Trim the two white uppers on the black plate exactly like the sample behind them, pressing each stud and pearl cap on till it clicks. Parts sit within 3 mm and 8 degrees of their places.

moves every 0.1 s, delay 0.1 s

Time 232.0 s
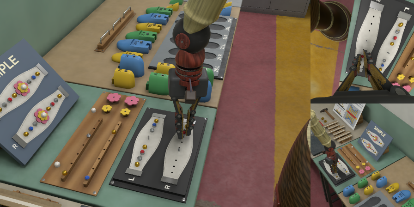C537 R521655420500600500400500497009e560491395

R502507499
R501509499
R500509500
R501512499
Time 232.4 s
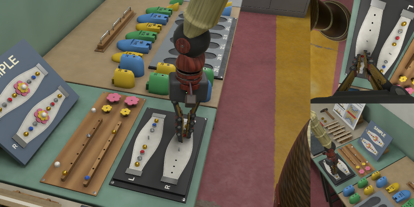C537 R521658420500600500400500497009e558493396

R501513499
hold
hold
R501508499
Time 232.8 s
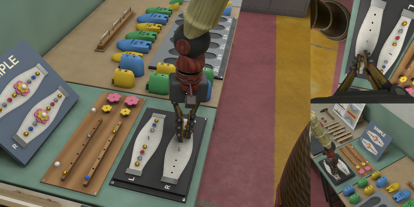C537 R521658420500600500400500497009e558493396

R501504499
R501502499
R501499499
R501497499
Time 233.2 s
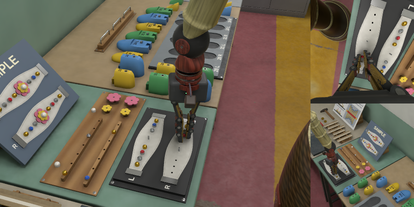C537 R521658420500600500400500497009e558493396

R501496499
hold
hold
R501496499500500501512
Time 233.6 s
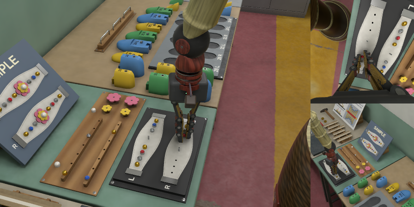C537 R521658420500600500400500497009e558493396

hold
hold
hold
hold
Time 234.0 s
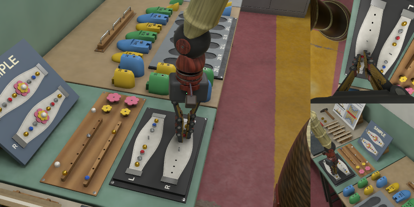C537 R521658420499600500400499497011e559492396

hold
R500497500
R500493500
R500488499
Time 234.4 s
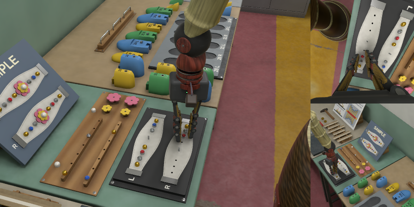C537 R521657420499600500400499497021e560491395

R500484499
R496483500
R490486501
R481491501
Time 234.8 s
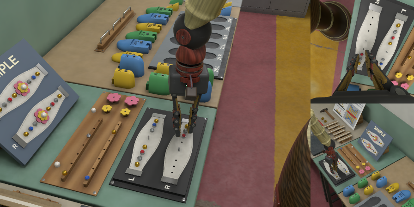C537 R521651420499600500400499497021e562488394

R472495502
R464498503
R458499503
R454498503500501500500
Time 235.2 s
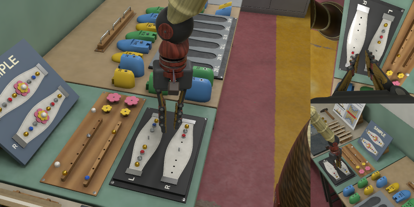C537 R509649421500600500400500497021e557490393

R452498504
R453498504
R456500503
R461502503
